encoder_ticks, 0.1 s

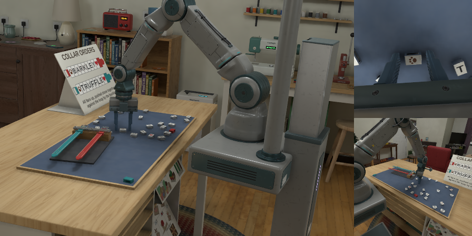R joints 1 44 -2 102 2 34 52, 559 -27 29, 0 -1 -100, -84 -55 1, 42. Torso joints 517. Camera -403 1466 601, 42 -86 -28, -89 -45 6
2060,2554,2021,3212,2073,2438,2641,42,517

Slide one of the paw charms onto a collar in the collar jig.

2060,2561,2021,3213,2074,2430,2640,42,517
